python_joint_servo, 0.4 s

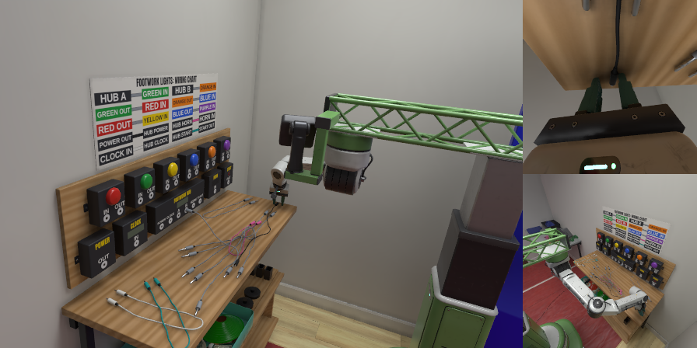R joints 91 78 -98 75 -123 69 -110, 690 -516 21, 9 -41 -91, 98 21 0, 32. Torso joints 420. Base. Camera 210 1095 753, 32 -89 -33, -92 -37 9
arm.servo_j([1.595, 1.360, -1.714, 1.301, -2.154, 1.199, -1.927])
arm.gripper.move(0.032)
torso.move(0.420)
base.move(0.000, 0.000, 0.000)

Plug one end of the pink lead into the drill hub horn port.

arm.servo_j([1.603, 1.397, -1.702, 1.353, -2.133, 1.246, -1.889])
